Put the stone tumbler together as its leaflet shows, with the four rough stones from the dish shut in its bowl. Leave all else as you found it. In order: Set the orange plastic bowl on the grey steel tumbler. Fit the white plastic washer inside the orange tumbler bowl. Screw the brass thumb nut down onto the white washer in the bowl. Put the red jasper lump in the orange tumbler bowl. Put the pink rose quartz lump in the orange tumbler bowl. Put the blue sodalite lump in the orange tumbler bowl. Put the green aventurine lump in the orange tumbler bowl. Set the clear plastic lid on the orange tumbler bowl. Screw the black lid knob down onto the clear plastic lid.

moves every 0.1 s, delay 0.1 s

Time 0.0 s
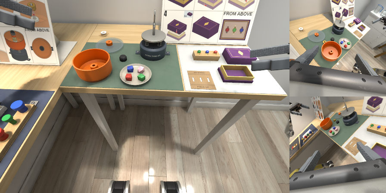C551 R564549319419546537553528580110e610577250 L432533334571556542556493417110e377547257

hold
R500498500 L500498500
R500493500e500493500 L500493500e500493500
R500486500e500485500 L500486500e500485499
R500479500e500480500 L500479500e500479500
R500475500e501477502 L500475500e501477502
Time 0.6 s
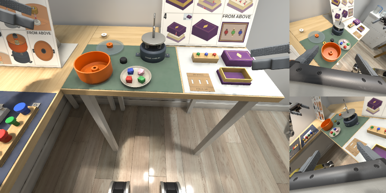C551 R564548319419546537553528580110e610578250 L432532334571556543556493417110e377548257

R500474500e502475502 L500473500e501477503
R500477500e501477501 L500476500e500478501
R500479500e500479500 L500479500e500479500
R500480500e500480500 L500480500e500480499
R500480500e500480500 L500480500e500480500
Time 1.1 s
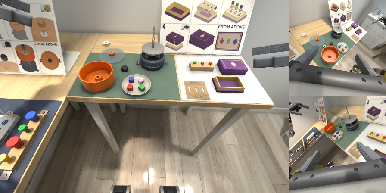C551 R564547319419546537553528580110e610576251 L432531334571556543556492417110e377546258

R500480500e500480500 L500481500e500480500
R500480500e500480500 L500480500e500480500
R500482500e499481499 L500481500e500481499
R500481500e499480499 L500481500e500480499
R500481500e499480499 L500481500e500479498
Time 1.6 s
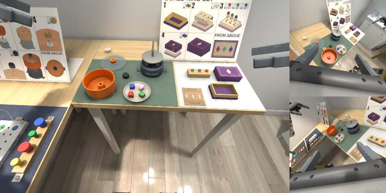C551 R564547319419546537553528580110e610576250 L432531334571556542556492417110e377546258

R500484500e498482497 L500484500e499480497
R500491500e498489497 L500491500e499488497
hold
R500500500
L500500500
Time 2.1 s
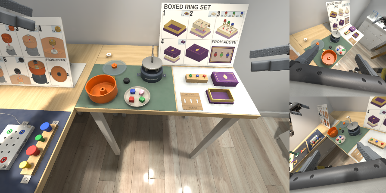C551 R564549319419546537553528580110e610577249 L432533334571556543556493417110e377547257

hold
hold
B501500496
B506500483
B512500465
R501501501 L502500502 B517499449
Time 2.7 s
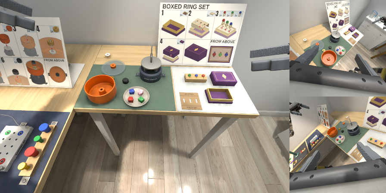C551 R564549319419546537553528580110e610577250 L432533334571556543556493417110e377547257

B520499439
R501500499 L502500501 B521499435
B520499438
R500500500 B517499448
L499499499 B512499463
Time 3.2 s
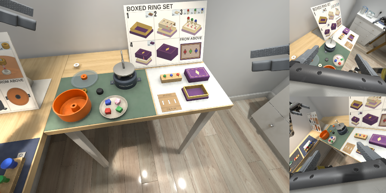C551 R564549318419546537553528580110e610577249 L432533335571557542556492417110e377547257

B506500481
R499499500
R498499500 L498499498
hold
hold
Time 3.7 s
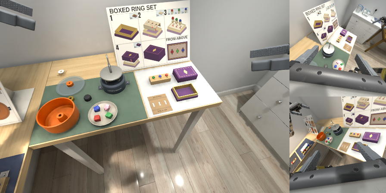C551 R564549319419546537553528580110e610577250 L432533334571556543556493417110e377547257

hold
hold
L493509497500495500460
L486518494500491501460e487492465
L484523491500490501460e489496462
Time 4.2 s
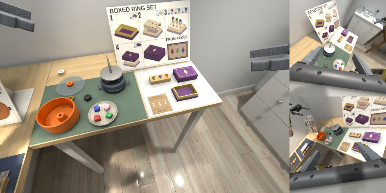C551 R564549318419546537553528580110e610577249 L430535333569557546560492420078e376546254

L486525493501489502470e498513473
L487529495500488502500e506532481
L486533495500488501500e510538481
L483539493500485501500e514540474
L480546492500482502500
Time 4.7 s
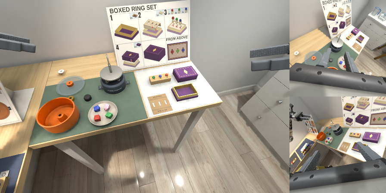C551 R564549319419546537553528580110e610577249 L422550330556558560575495434040e376556240

L479550491500481502500
L479550491501481502500
L479550491501480502500
L479550491500480502500
L478550490500481501500
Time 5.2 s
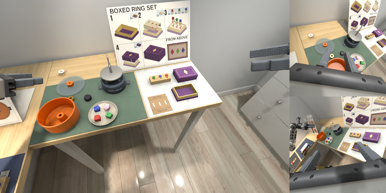C551 R564549319419546537553528580110e610577249 L411576325529558576594498465040e389576221

L478548490501481501500
L481539491501484501500
L486528492500489501500
L492515495500494501500
hold
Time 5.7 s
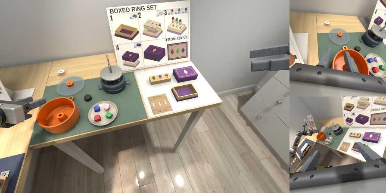C551 R564549319419546537553528580110e610577249 L401597320506557582600500492040e406586206

hold
L500500501
L500502501
L500510500
L500519500
